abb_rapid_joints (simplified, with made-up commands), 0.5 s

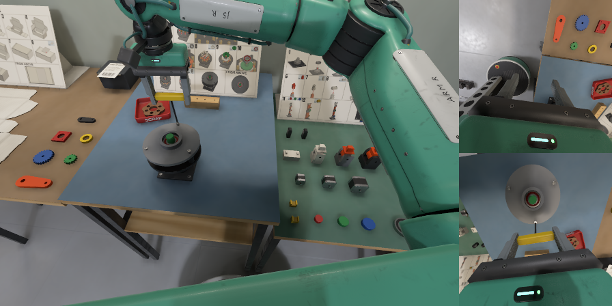R joints 103 7 -85 84 -79 98 -93, 562 76 191, 1 -1 -100, 17 99 -1, 71. L joints 108 79 -77 123 111 -113 -56, 401 398 236, 0 0 -100, 96 -27 0, 70. Torso joints 499. Base. Camera 131 -8 486, 63 -9 -77, -14 -99 0
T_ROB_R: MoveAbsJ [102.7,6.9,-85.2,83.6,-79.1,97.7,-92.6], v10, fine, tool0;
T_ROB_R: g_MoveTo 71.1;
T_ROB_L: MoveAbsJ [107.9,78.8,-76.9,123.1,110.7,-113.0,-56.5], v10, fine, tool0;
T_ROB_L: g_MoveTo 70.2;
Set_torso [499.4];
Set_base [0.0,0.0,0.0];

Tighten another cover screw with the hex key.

T_ROB_R: MoveAbsJ [100.0,6.9,-82.1,84.1,-82.2,100.0,-152.7], v30, fine, tool0;
T_ROB_R: g_MoveTo 61.1;
